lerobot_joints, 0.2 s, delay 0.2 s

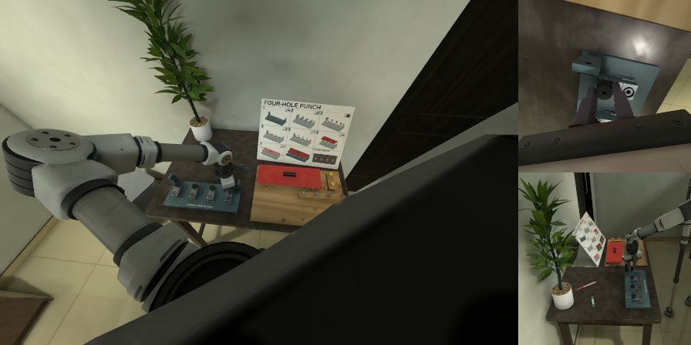R joints -34 107 122 117 87 54 -158, 647 -108 57, 0 0 -100, -99 16 0, 25. Torso joints 670. Camera 236 -35 703, 53 -28 -80, -47 -88 0
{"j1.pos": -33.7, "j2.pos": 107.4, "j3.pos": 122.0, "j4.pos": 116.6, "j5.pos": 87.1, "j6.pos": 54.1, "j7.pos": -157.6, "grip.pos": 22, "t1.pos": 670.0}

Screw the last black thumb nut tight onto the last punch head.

{"j1.pos": -34.1, "j2.pos": 107.0, "j3.pos": 121.6, "j4.pos": 116.8, "j5.pos": 87.7, "j6.pos": 54.7, "j7.pos": -131.4, "grip.pos": 15, "t1.pos": 670.0}
